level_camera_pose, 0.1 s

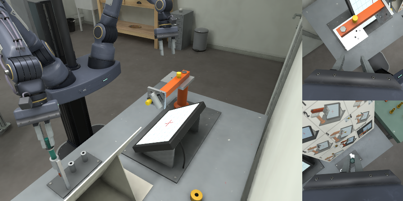R -316 462 451, 15 93 -34, -92 0 -40, 11. L 79 409 1023, 9 95 -31, -96 0 -28, 50. Base. Camera 690, -1 57 82, 100 1 0
R421615363515593466408500460011 L520602506509595469404500472050 B500500500

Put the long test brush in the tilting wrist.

R421603363515593466408500460000
